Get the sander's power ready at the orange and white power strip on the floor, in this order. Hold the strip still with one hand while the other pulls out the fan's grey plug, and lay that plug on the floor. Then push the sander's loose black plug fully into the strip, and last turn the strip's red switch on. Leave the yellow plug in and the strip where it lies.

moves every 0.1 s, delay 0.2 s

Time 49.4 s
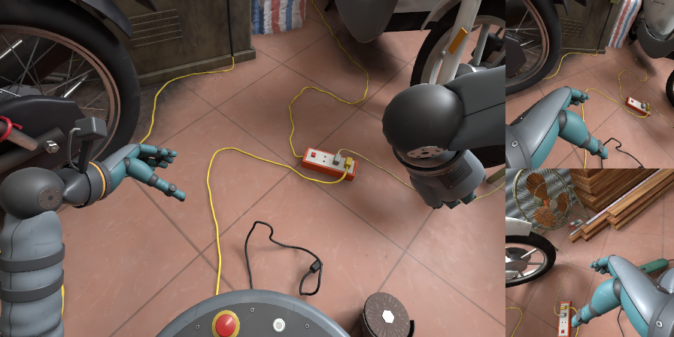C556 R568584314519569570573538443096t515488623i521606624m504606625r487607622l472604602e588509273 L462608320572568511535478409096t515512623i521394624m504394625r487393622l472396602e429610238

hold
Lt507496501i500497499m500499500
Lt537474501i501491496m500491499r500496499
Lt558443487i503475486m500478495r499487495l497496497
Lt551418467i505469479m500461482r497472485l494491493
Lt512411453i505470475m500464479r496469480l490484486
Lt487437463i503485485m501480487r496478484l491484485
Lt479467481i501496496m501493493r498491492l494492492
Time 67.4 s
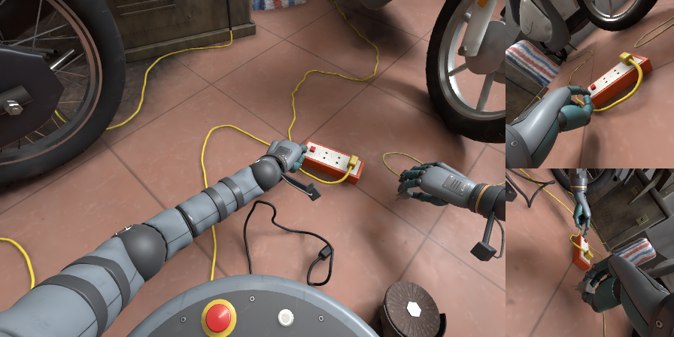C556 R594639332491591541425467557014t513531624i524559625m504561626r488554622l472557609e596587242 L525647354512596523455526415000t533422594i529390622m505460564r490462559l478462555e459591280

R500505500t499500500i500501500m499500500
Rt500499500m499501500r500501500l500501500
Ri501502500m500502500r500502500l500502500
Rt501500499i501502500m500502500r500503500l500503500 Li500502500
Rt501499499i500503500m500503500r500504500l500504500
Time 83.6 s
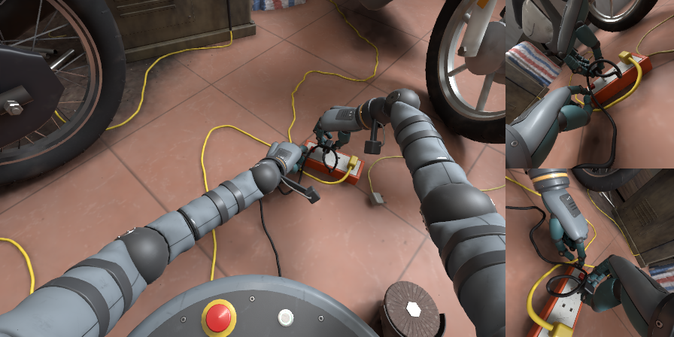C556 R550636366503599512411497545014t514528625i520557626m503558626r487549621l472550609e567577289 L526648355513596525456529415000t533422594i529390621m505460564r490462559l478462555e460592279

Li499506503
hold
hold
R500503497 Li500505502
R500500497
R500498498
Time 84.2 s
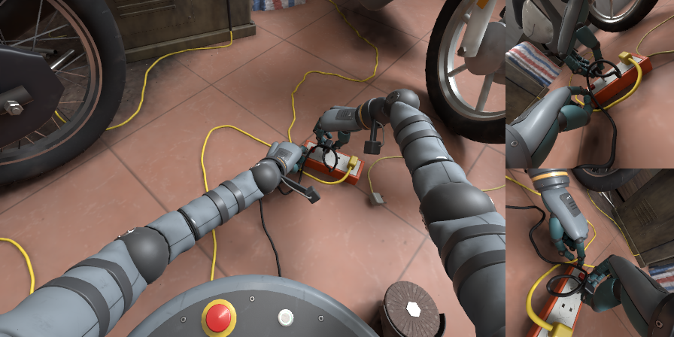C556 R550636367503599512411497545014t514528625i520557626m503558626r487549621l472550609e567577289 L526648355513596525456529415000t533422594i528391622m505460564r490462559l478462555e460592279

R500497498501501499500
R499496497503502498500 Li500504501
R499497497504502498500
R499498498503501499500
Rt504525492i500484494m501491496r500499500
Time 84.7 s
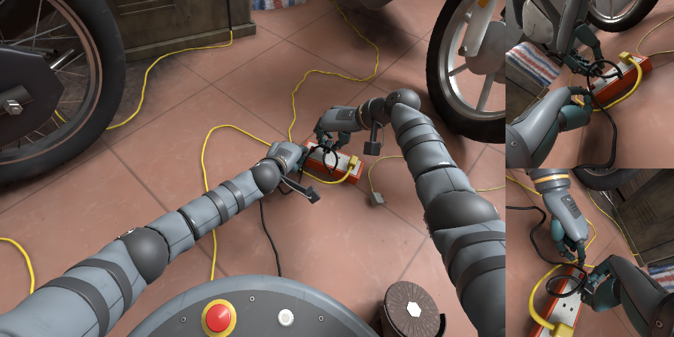C556 R549635365505599514412498547014t514528625i520557627m503558626r487549621l472550609e570581285 L526648355513596526456529415000t533422594i529391622m505460564r490462559l478462555e459592279

hold
hold
R500501499
R499504499
R499505500
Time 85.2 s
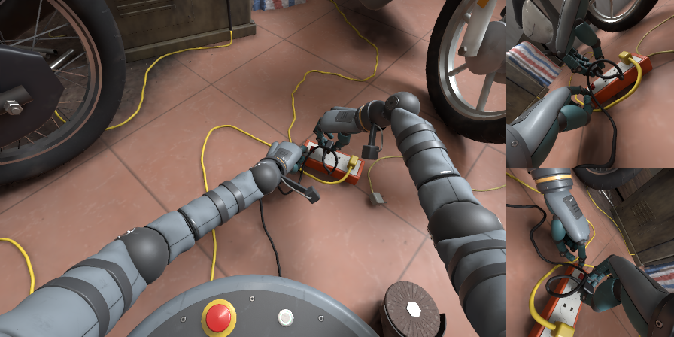C556 R549635365506599516412498547014t515528625i521557627m504558626r487548621l472550609e571581284 L526648355513596525456529415000t533422594i529390621m505460564r490462559l478462555e459592279

R500504500
R501504499
hold
hold
R500502498
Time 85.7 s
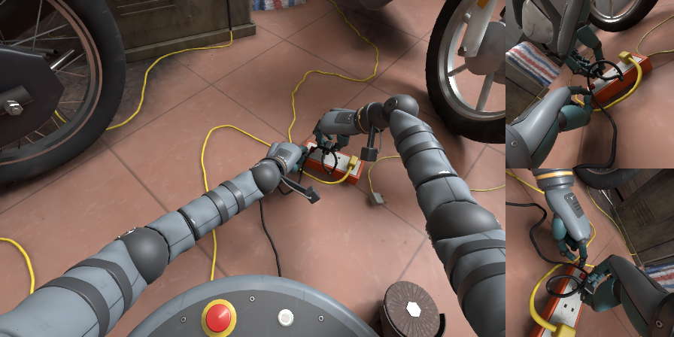C556 R549636365506598516412497547014t515528625i521557627m504558626r487548621l472550609e570582284 L526648355513596525456529415000t533422594i529390621m505460564r490462559l478462555e460592279

R500499499
R501496499
R502497499
R501500499
R500501500
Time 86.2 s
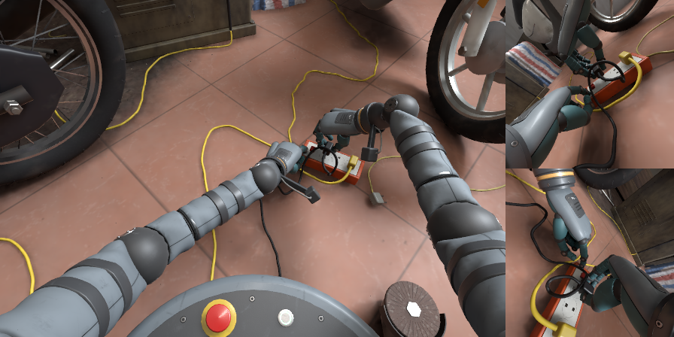C556 R549636365506599516412498547014t515528625i521557627m504558626r487548621l472550609e570582284 L526648355513596525456529415000t533422594i529390621m505460564r490462559l478462555e459592279

R500502500
R500502500
hold
hold
R500500499
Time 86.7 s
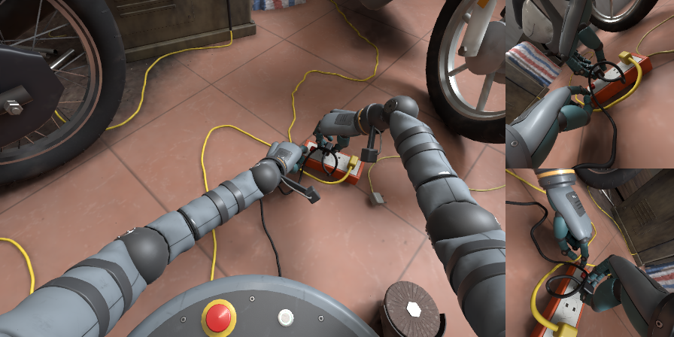C556 R549637365506599516412497547014t515528625i521557627m504558626r487548621l472550609e570582284 L526648355513596525455529415000t533422594i529390621m505460564r490462559l478462555e459592279

hold
hold
R500503499t504530490i499481493m501489496
R500505499t506543480i498473488m501485493
R500507499t507550473i497468484m501483491
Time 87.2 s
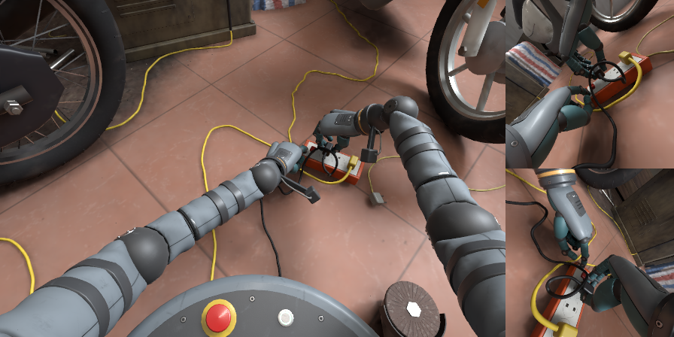C556 R549637365506598516412497547014t515528625i521557627m504558626r487548621l472550609e570582284 L526648355513596525455529415000t533422594i529390621m505460564r490462559l478462555e460592279

R501509499t508550472i496467483m500481490l501499500
R500509499r500499500
R500509498
R500511497
R500513497
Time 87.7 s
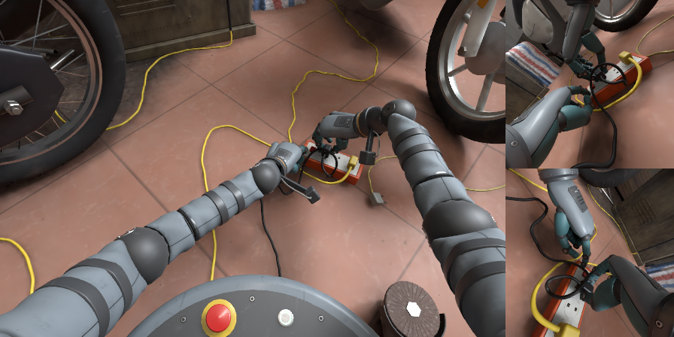C556 R550639366506598517412497548013t516529625i523557627m510558626r487547621l473549609e569582285 L526648355513596525456529415000t533422594i529390621m505460564r490462559l478462555e460592279

R499514496
R499515496
Rt506552471m495482492
Li500505502
R500509496
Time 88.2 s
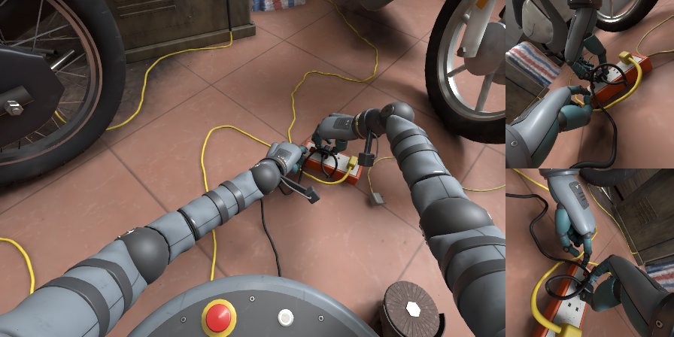C556 R550641366505598517412497548013t516529625i522556627m507557626r487547621l473549609e568581286 L526648355513596525456529415000t533422594i529390621m505460564r490462559l478462555e460592280

R500504497t508553470i496466483m504481491
R499500497 L499503499
R499497497
R499497498t507552470i495463481m505481490
R498497499
